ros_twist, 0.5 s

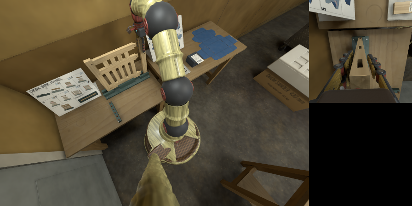R 670 -245 345, 0 0 -100, -99 11 0, 38. Base. Camera 24 151 956, 30 -25 -92, -63 -77 0

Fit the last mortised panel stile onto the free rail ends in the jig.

twist: {linear: {x: 0.001, y: -0.001, z: -0.001}, angular: {x: 0.00, y: 0.00, z: 0.00}}
gripper: {position: 0.014}
cmd_vel: {linear: {x: 0.000, y: 0.000}, angular: {z: 0.000}}
